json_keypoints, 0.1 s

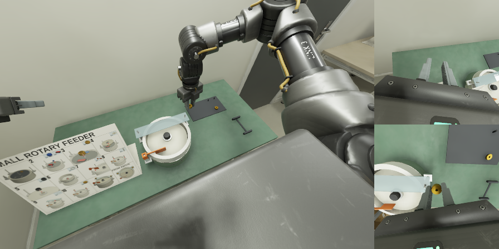R 502 -211 1011, 0 0 -100, 26 -97 0, 24. L 589 330 1168, 67 -28 -68, -39 -92 0, 27. Base. Camera 115 -28 1478, 51 -22 -83, -40 -92 0
{"right": {"points": [501.6, -211.1, 1130.6, 496.4, -190.3, 1010.5, 507.7, -232.6, 1010.7]}, "left": {"points": [507.9, 363.1, 1250.4, 579.8, 308.0, 1168.3, 597.9, 351.1, 1168.5]}, "base": [0.0, 0.0, 0.000]}

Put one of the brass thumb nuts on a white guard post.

{"right": {"points": [491.3, -189.0, 1132.4, 488.6, -179.4, 1012.4, 493.8, -198.7, 1012.5]}, "left": {"points": [508.0, 362.6, 1250.3, 579.9, 307.4, 1168.3, 597.9, 350.4, 1168.4]}}
